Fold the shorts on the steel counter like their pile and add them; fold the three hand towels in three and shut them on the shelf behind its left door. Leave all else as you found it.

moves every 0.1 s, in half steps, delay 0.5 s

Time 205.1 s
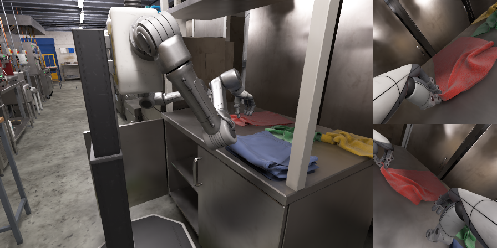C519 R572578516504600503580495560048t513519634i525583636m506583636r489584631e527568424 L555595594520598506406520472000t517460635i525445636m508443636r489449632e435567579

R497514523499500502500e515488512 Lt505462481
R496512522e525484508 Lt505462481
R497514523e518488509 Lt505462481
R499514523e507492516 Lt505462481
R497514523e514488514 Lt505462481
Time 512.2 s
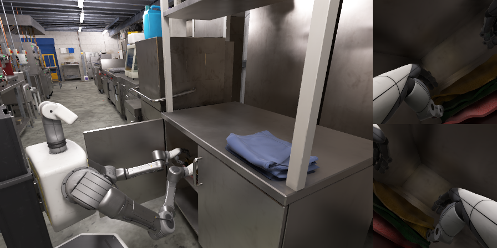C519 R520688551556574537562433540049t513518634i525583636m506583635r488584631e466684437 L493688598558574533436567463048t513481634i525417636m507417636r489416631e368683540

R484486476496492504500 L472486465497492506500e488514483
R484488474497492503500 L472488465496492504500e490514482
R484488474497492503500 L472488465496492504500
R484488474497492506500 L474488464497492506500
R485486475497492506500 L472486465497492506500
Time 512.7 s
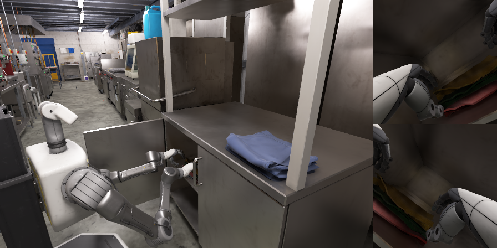C519 R512686546553576537562435544049t513518634i525583636m506583635r488584631e464688431 L483686591555576535436565459048t513481634i525417636m507417636r489416631e359688538

R484486474496492504500e514496477 L472486465497492506500
R482486475496494504500e515494478 L472488465497492506500
R485488478496494504500e512496481 L475488468497492503500
R491492486 L484492479
R497496494499498501500 L494496492499498501500
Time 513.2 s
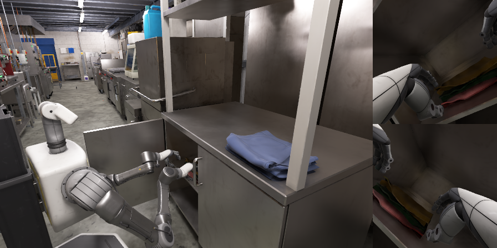C519 R507684539547579539561439551049t513518634i525583636m506583635r488584631e465689424 L475683582549579537437561452048t513481634i525417636m507417636r489416631e356692533

hold
hold
R510498515500504500500 L519500521500506503500
R522498529499510501500 L538500544500512503500
R528500535499512501500 L544500555499512501500
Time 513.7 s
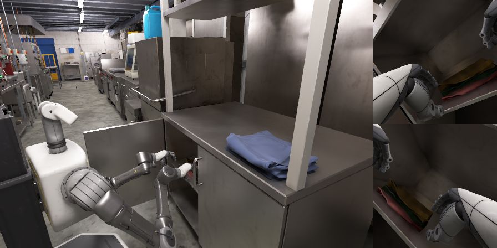C519 R503681533542582539560442556049t513518634i525583636m506583635r488584631e468689418 L468681574544581538438558447048t513481634i525417636m507417636r489416631e355695528

R526498536499512501500 L544500553499512501500
R528498535499512501500 L544498553499514501500
R528498535499512501500 L544500553499514501500e523456552
R528506532499512504500 L542506551497512503500e527454547
R528514532497512506500 L544514547496510504500e532456539
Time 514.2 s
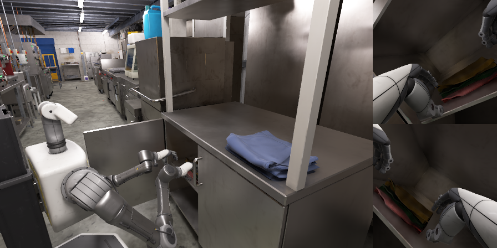C519 R506681536542582537562443555049t513518634i525583636m506583635r488584631e468688422 L472681578544583536435556449048t513481634i525417636m507417636r489416631e357692532

R529520530497510506500 L546518544496512504500
R528518526496510504500 L545518540496510504500
R516510515 L526508525499506501500
L509500508
hold
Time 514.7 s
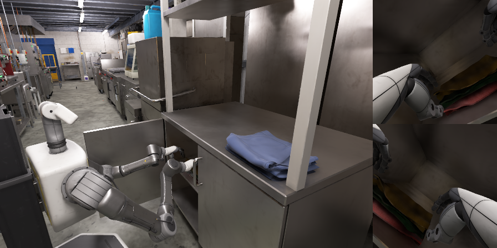C519 R514682546544584531569446548049t513518634i525583636m506583635r488584631e467684435 L485682592545585529428553456048t513481634i525417636m507417636r489416631e364682545

L499498499500500500500
hold
R500500500
R499502499 L499502499
R499506499e503498497 L499506499
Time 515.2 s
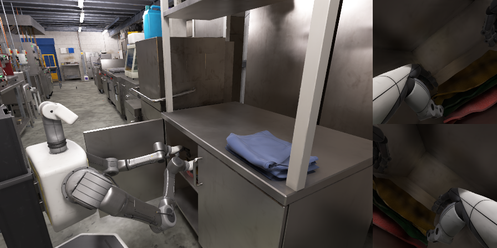C519 R519686551543587526574450545049t513518634i525583636m506583635r488584631e467680443 L493687600544587524423550460048t513481634i525417636m507417636r489416631e371673551

R497510497e503500497 L497508497
R497510497 L497510497
R497510497 L496510499
R499508499 L496508499
R499508499 L497508497
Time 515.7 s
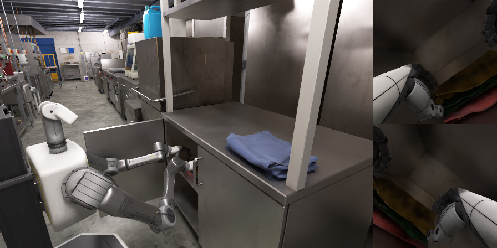C519 R519687551543586526574450545049t513518634i525583636m506583635r488584631e467680443 L493687600544587523423550460048t513481634i525417636m507417636r489416631e370674551

R497508497 L497508497
R497508497 L497508497
R497510497 L497508497
R499510499 L497508497
R499510499 L497510497
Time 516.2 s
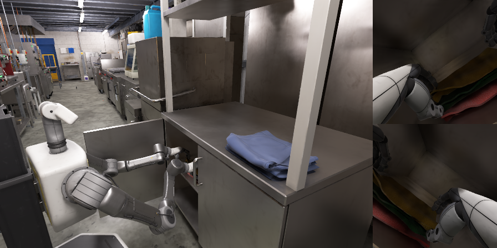C519 R519690551543587526574450545049t513518634i525583636m506583635r488584631e467681442 L493690600544587523423550460048t513481634i525417636m507417636r489416631e370675550

R497508497 L497510497
R497510497 L497510497
R497510497 L497508497
R497510497e503498497 L497508497
R497508497e508496497 L497508500
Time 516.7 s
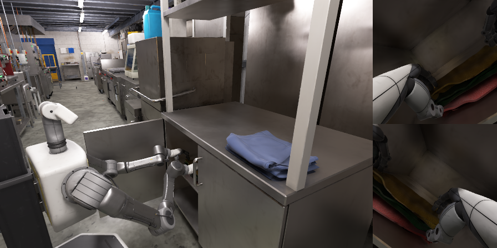C519 R518693551543586526574450545049t513518634i525583636m506583635r488584631e466682441 L492693600544587523423550460048t513481634i525417636m507417636r489416631e369676549

R499508499e508496497 L497510500
R499508499e507496498 L497510497m499500500
R496508499e507496498 L497508497
R497510497e506496497 L497508497
R497510497e503498497 L496510499i500500499
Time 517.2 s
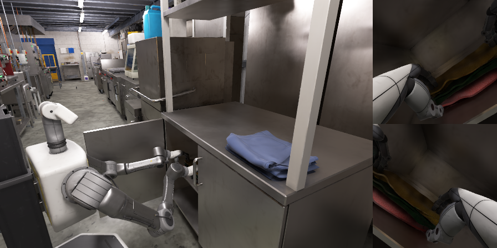C519 R518696550543587526574450545049t513518634i525583636m506583635r488584631e465683440 L491696599544587523423550460048t513481634i525417636m507417636r489416631e369677547

R497510497 L496512499m500501499
R499510499 L497512497
L499508499i500501500
hold
Ri500499500m500500501 L499498499500500500500
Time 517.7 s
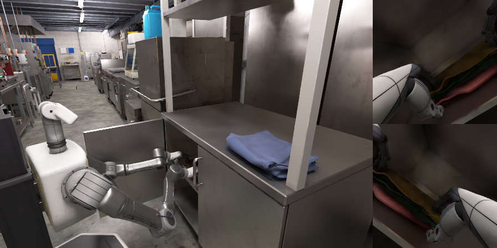C519 R517699550543586526574450545049t513518634i525583636m506583635r488584631e467682439 L491699599544587524423550460049t513481634i525417636m506416636r489416631e368679546

Li500502500m500501501
hold
Ri500499499
hold
hold
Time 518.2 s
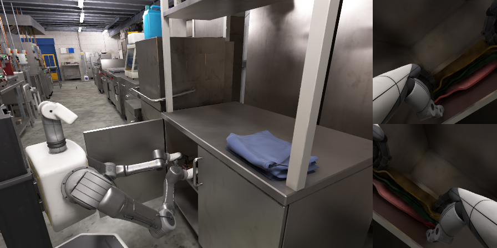C519 R517701550543586526574450545049t513518634i525584636m506583635r488584631e467682439 L491700599544586524424550460048t513481634i525416635m506417634r489416631e368679546

R499470499i499498500 L500474500
R496442496 L497448497m500500501
R491438492500498500500 L488440489499498501500i501502501m500499500
R485450483500496500500i500501500 L480450481499494501500i500500501
R480464475500492500500m500500499 L469466468500492500500i500499500
R474476467500490500500e512506464 L459476456500490500500
R472482465500490500500 L455480452500488500500
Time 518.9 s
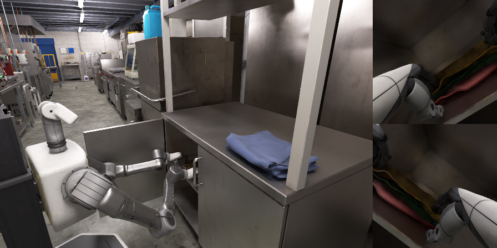C519 R517699550543586526574450545049t513518634i525583635m506583636r488584631e467682439 L490698599545586524424551460048t513481634i525417635m506418635r489416631e368679546

R471482464500488500500 L453482450500488500500
R472482463499488501500 L455484452499490501500
R472482463499490501500 L455484452500490503500
R471484464500490500500 L453484450501490501500e478524474
R468486464500490500500 L452486452500490500500e477524472
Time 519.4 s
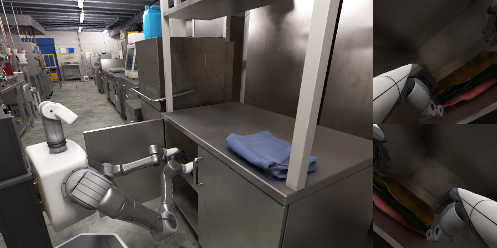C519 R512687545542586528571450549049t513518634i524583635m506583635r488584631e470682434 L484687592543587526426550455048t513481634i525417635m506417635r489416631e363682545

R465492461499492501500 L449492455499492501500e474524472
R462498459499494501500 L447498458499494501500e470522474
R458500457499496501500 L445502459500496503500
R458500457499498501500e491512466 L445502459500496503500
R458500457499496501500 L445502459497496503500
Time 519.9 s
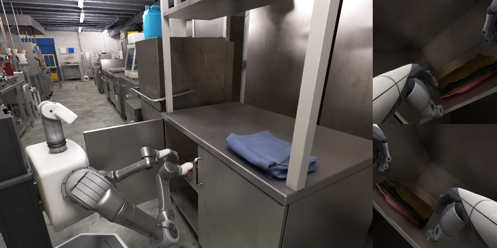C519 R504683535538587532566450556049t513518634i524583635m506583635r488584631e471685423 L471683580540587530431550448048t513481634i525417635m506417635r489416631e356690537

R458502457499496501500 L445500459497496503500
R458502457499496501500 L445500459
R458500457499496501500 L445502459500496503500
R458500457e488510469 L445502459e463514473
R458502457497498503500 L445502459499496501500e461512474
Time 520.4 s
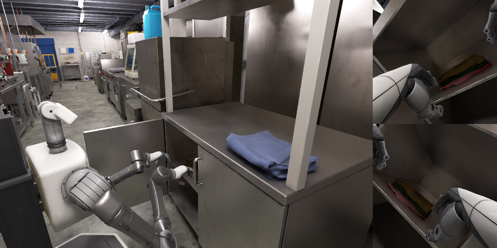C519 R494682524536587534563451560049t513518634i524583635m506583635r488584631e469689413 L457682568538587532434549444048t513481634i525417635m506417635r489416631e347696529

R456502459497496503500 L444502460499496501500
R461500460499496501500 L448500462499496501500
R475500474 L468500475
hold
hold
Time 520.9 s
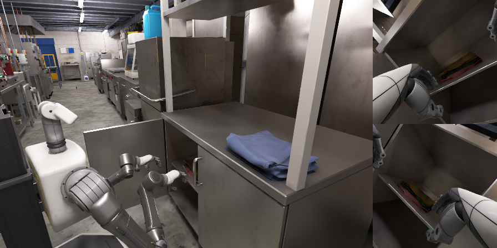C519 R483682512534587535562451562049t513518634i524583635m506583635r488584631e465692404 L442682557536588532435548441048t513481634i525417635m506417635r489416631e337701521

L499500499
hold
hold
hold
L499500501
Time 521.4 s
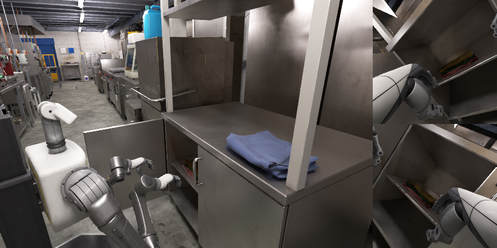C519 R475683505532588535561453564049t513518634i524583635m506583635r488584631e461694397 L432683550534588532436547439048t513481634i525417635m506417635r489416631e329703514

hold
hold
hold
R499498499
R499492499e503492500 L499492499e503492503
R499486499e503484500 L499486499e503486503
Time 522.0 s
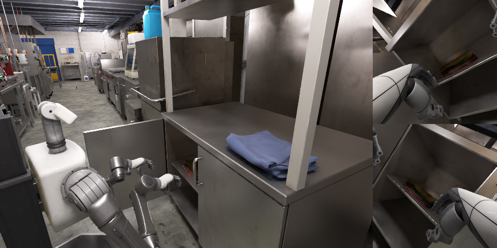C519 R475683505532588534561453564049t513518634i524583635m506583635r488584631e461694398 L432683550534588532436547439048t513481634i525417635m506417635r489416631e329703514

R499480499e500478500 L499478499e501478501
R499474499e500472500 L500474500e501472501
R500466500e500466500 L500466500e501466501
R500460500e499462501 L499462499e501462501
R499456499e500460503 L499456499e504460501
R499450499e503458506 L499450499e509458503
R500450500e504458507 L499450499e509458503
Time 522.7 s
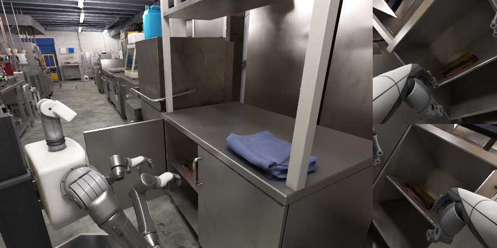C519 R475679505532588534561453564049t513518634i524583635m506583635r488584631e461692398 L432680550534588532436547439048t513481634i525417635m506417635r489416631e329701515

R499456501e502458504 L500456500e504458501
R497458500e499460501 L500458500e501458501
R499458499e500458500 L499458499e501458501
R499458499e500460500 L499458499e501460501
R499460499e500460500 L499460499e500460500
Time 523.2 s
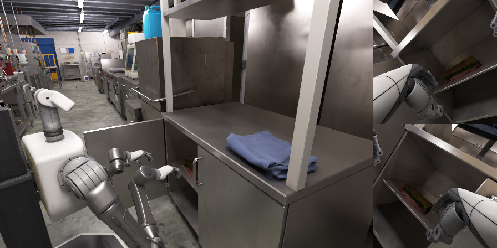C519 R475668505532588534561453564049t513518634i524583635m506583635r488584631e462682398 L432668550534588532436547439048t513481634i525417635m506417635r489416631e330691515

R499458499e500460500 L499458499e503460500
R500460500e500460500 L499460499e500460500
R500456500e501458501 L499458499e501458501
R499458499e500458500 L497458500e501458501
R499460499e500460500 L500460500e501460501
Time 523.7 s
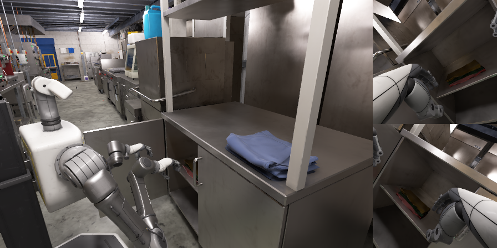C519 R475657505532588534561453564049t513518634i524583635m506583635r488584631e462671399 L432657550534588532436547439048t513481634i525417635m506417635r489416631e330680515

R499460499e500460500 L500462500e503460500
R499458499e500460500 L499460499e501460499
R499460499e500460500 L499458499e500460500
R499460499e500460500 L499458499e501460501
R500460500e501460501 L499460499e501460501
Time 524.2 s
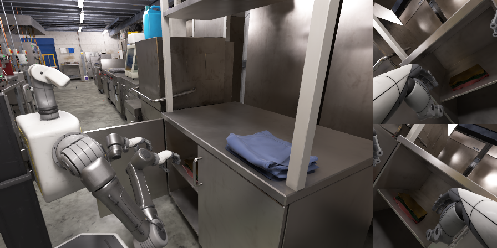C519 R475646505532588534561453564049t513518634i524583635m506583635r488584631e462660399 L432646550534588532436547439048t513481634i525417635m506417635r489416631e330669515

R500458500e501460501 L499460499e501460501
R499458499e499460501 L499458499e501460501
R499460499e500460500 L499458499e501460501
R499460499e500460500 L499460499e501460501
R499458499e501460501 L497460500e501460501
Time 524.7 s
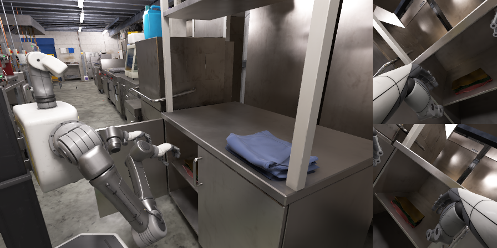C519 R475635505532588534561453564049t513518634i524583635m506583635r488584631e462649398 L432635550534588532436547439048t513481634i525417635m506417635r489416631e330658515

R497458500e500460503 L497460500e503460500
R497460500e500460500 L499460499e503460500
R499460499e500460500 L500460500e501460501
R499460499e500460500 L500460500e501460501
R499460499e500460500 L499458499e503460500
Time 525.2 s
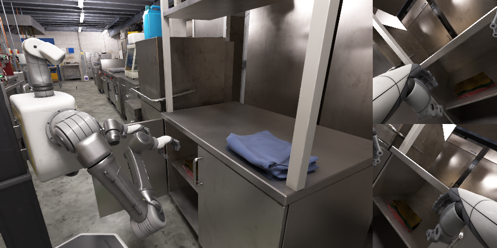C519 R475624505532588534561453564049t513518634i524583635m506583635r488584631e462638399 L432625550534588532436547439048t513481634i525417635m506417635r489416631e330648515

R499460499e500460500 L499460499e500460500
R500458500e500460500 L499460499e501460501
R500458500e501460501 L499458499e501460501
R499458499e501460501 L499458499e503460503
R499460499e500460500 L499460499e501460501
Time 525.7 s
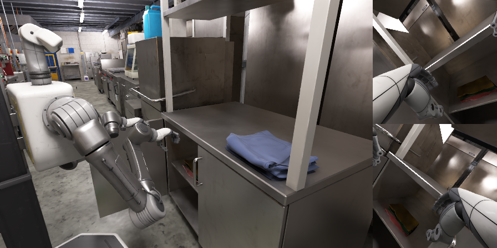C519 R475614505532588534561453564049t513518634i524583635m506583635r488584631e462628399 L432614550534588532436547439048t513481634i525417635m506417635r489416631e330637515

R499458499e500460500 L499458499e503460500
R499458499e501458501 L499458499e503458500
R499460499e500458500 L499460499e501458501
R499460499e500460500 L497460500e501458501
R499458499e501460501 L497458500e501460501
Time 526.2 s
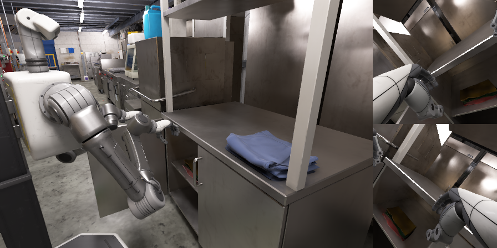C519 R475603505532588534561453564049t513518634i524583635m506583635r488584631e462617399 L432603550534588532436547439048t513481634i525417635m506417635r489416631e330626515

R499460499e500460500 L499460499e501460501
R499462499e499460499 L499464499e500460500
R499468499e498460496 L499468499e496460499
R499474499e497464494 L499472499e494464497
R499480499e499476499 L499480499e499474499
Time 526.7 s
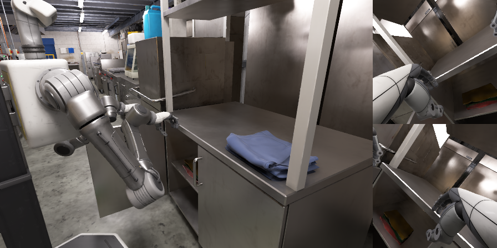C519 R475592505532588534561453564049t513518634i524583635m506583635r488584631e462606398 L432593550534588532436547439048t513481634i525417635m506417635r489416631e330615515

R499486499e500486500 L499486499e501486501
Le504494501
hold
hold
hold
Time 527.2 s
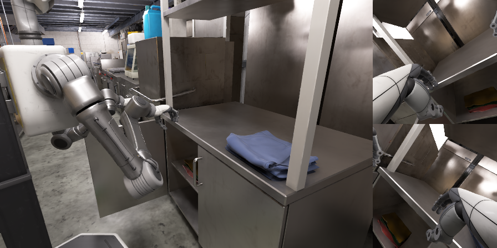C519 R475584505532588534561453564049t513518634i524583635m506583635r488584631e461596398 L432584550534588532436547439048t513481634i525417635m506417635r489416631e329605515

B499497504
B494488518
B489475536
B485465549
R502496490500500500500 L502494490501500501500 B484462552
B486467546
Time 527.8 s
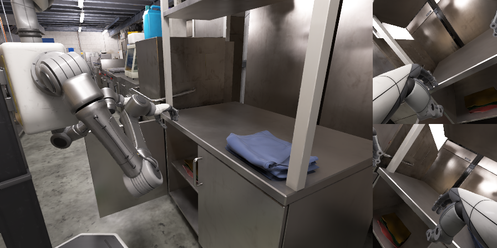C519 R475583505532588534561453564049t513518634i524583635m506583635r488584631e461594397 L432583550534588532436547439048t513481634i525417635m506417635r489416631e329603514

B490478532
hold
hold
hold
hold
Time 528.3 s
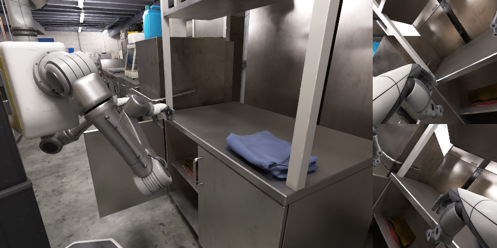C519 R470583505527588538552453571049t513518634i524583635m506583635r488584631e470594398 L421583544529588537445547431048t513481634i525417635m506417635r489416631e324603496

hold
hold
hold
hold
R517494493500502500500 L471504514497506502500
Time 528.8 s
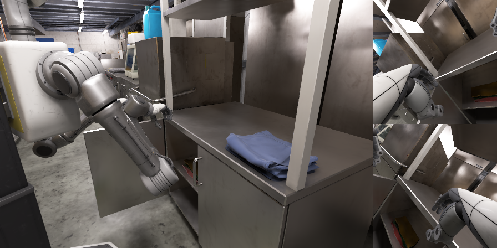C519 R467583507525589539548454575049t513518634i524583635m506583635r488584631e474594399 L416584543527589538449546428048t513481634i525417635m506417635r489416631e322603489

R535490487502506499500 L441508528495512506500
R541488485502508499500 L430508533493514507500
R541486485500508500500 L430508533491514509500
R543488484500506500500 L430506533491514509500
R544488486502506499500e524484485 L430506533493512507500
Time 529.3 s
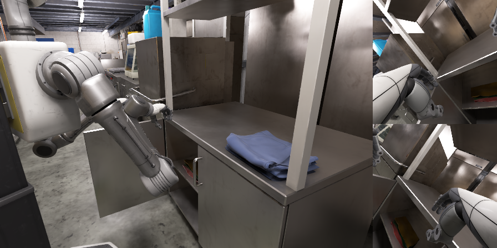C519 R467583506525588539548453574049t513518634i524583635m506583635r488584631e474594398 L416583543527589538448546428048t513481634i525417635m506417635r489416631e322603489

R544486486500508497500 L432506532493512507500
R541486485500508497500 L433508533493514507500
R543488484502508499500 L431508535493514507500
R543488484502508499500 L431510535493512510500
R543488484502508499500 L433510533493512510500
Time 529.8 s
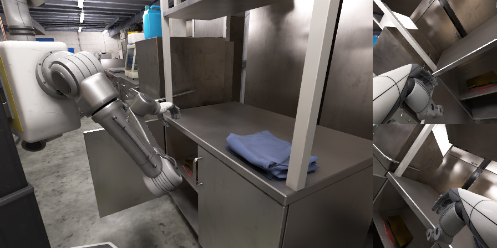C519 R478580503527588538552453571049t513518634i524583635m506583635r488584631e478592394 L399586551525593529437538432048t513481634i525417635m506417635r489416631e301597496

R544490486500508500500 L433508533493514507500
R544490486500508500500e519484486 L432508532493514507500
R544488483500506497500 L432508532493512507500
R544488483500506497500 L433508533491512509500
R546488485502508499500 L436508534493512507500
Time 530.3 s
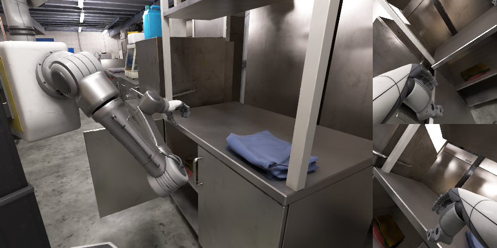C519 R490577499531588537556452567049t513518634i524583635m506583635r488584631e483589390 L381589560520596519426528439048t513481634i525417635m506417635r489416631e278583502

R552490483502510499500 L445514537496510505500
R559494480502510499500 L456522539498506504500
R567494477502510499500e518482477 L464528543
R571496476502512499500e519480479 L472532543
R567496477502512499500 L475536540
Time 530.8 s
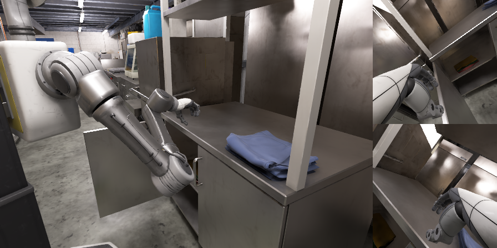C519 R502575495534587535560451564049t513518634i524583635m506583635r488584631e487585386 L362592569515598510417518447048t513481634i525417635m506417635r489416631e260563506

R558496481502510499500 L478540535
R534496486 L487552517
R511498495499502498500 L497566500
L503572493
R499498498 L503570493
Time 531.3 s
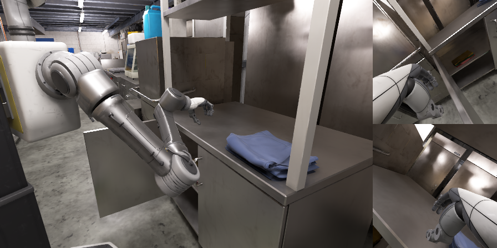C519 R519573490537587533566450557049t513518634i524583635m506583635r488584631e491581380 L351599580512599507414514451048t513481634i525417635m506417635r489416631e256554508

L501542494
L502512496
L500498497
hold
hold
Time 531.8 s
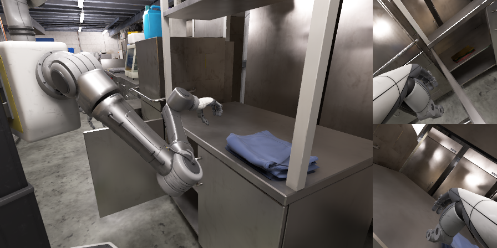C519 R527573488539587531568450554049t513518634i524583635m506583635r488584631e492579379 L348615585512599507414514451048t513481634i525417635m506417635r489416631e259560508

hold
hold
R500500497
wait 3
L516496484
L531494471
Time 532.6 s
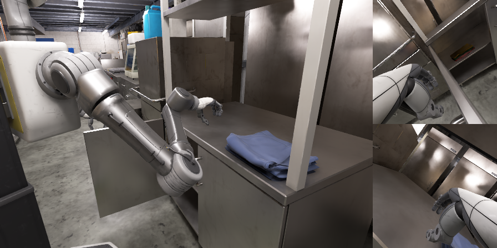C519 R527573488539587531568450554049t513518634i524583635m506583635r488584631e492579378 L348621584512599507414514451048t513481634i525417635m506417635r489416631e261563506

L529496469
L521498475
L516498478
L516500478
L521500478
L522500476
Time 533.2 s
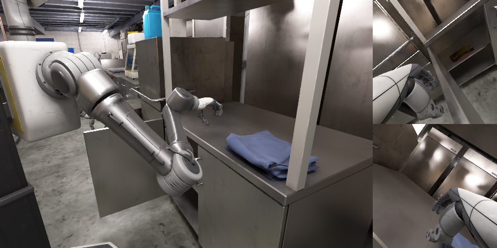C519 R527573488539587531568450554049t513518634i524583635m506583635r488584631e492579378 L352620581512599507414514451048t513481634i525417635m506417635r489416631e262565505

L527500473500500497500
L529500472502502496500
L532500469502502496500
L535500467502502496500
L535502463502502496500
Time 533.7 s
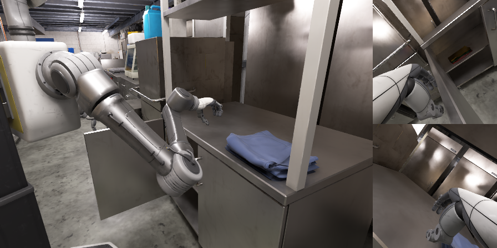C519 R527573488539587531568450554049t513518634i524583635m506583635r488584631e492579378 L358620575512599507414514451048t513481634i525417635m506417635r489416631e263569503

L534502458502502496500
L536502454502502496500
L539504452504502495500
L541504451503502493500
L543502454503502493500
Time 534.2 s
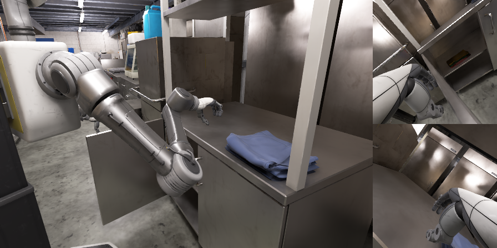C519 R527573488539587531568450554049t513518634i524583635m506583635r488584631e492579378 L366621568515598508414518452048t513481634i525418635m506417635r489416631e267575499

L545502456504504495500
L544504459504504495500e535536467
L545504460503502493500e539536465
L548502461504502492500
L550502464504502492500
